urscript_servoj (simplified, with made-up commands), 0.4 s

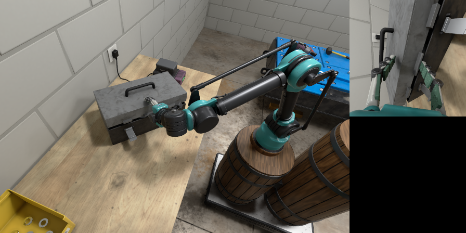R joints -43 26 108 -57 84 -4, 865 274 177, 64 -55 -54, -41 35 -84, 70. Camera 608 806 824, 16 -63 -76, -94 -34 8
servoj([-0.7441, 0.4479, 1.8916, -0.9983, 1.4700, -0.0630])
rq_move(101)

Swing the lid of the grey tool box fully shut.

servoj([-0.7565, 0.4714, 1.9610, -1.0408, 1.4828, -0.0512])
rq_move(102)
